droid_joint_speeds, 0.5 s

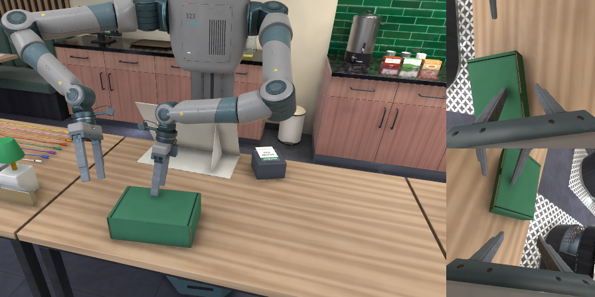R joints 83 62 -119 121 35 -39 -8, 572 -288 159, 48 26 -83, 86 1 50, 90. L joints 68 7 -103 101 50 -74 12, 505 -105 92, 22 -14 -97, -98 -2 -22, 75. Torso joints 894. Base. Camera 1335 181 724, -87 -7 -48, -11 99 4

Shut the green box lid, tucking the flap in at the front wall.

[0.00, 0.00, 0.00, 0.00, 0.00, 0.00, 0.00, 0.30, 0.08, 0.01, 0.06, 0.08, 0.10, -0.07, 0.01, 0.42, 0.000, 0.000, 0.000, 0.000]
